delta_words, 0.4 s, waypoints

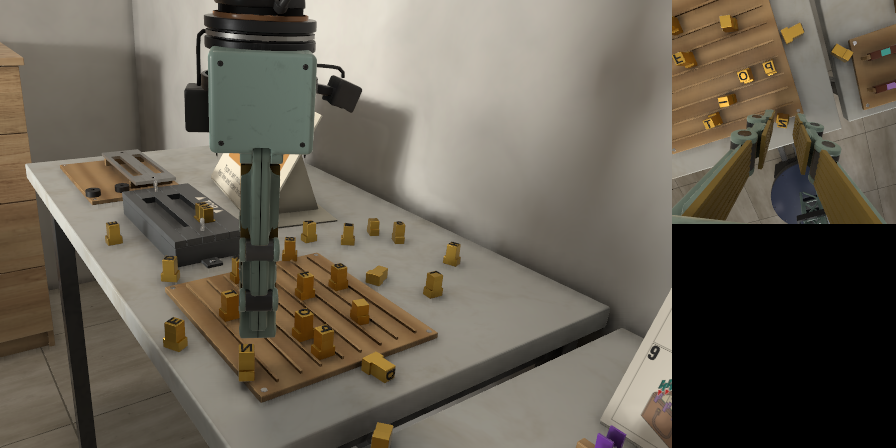R -60 286 512, 0 100 0, 15 1 -99, 28. Camera 369, 2 36 93, 100 -6 0

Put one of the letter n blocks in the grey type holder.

R down 44 away 2 tipaway 0
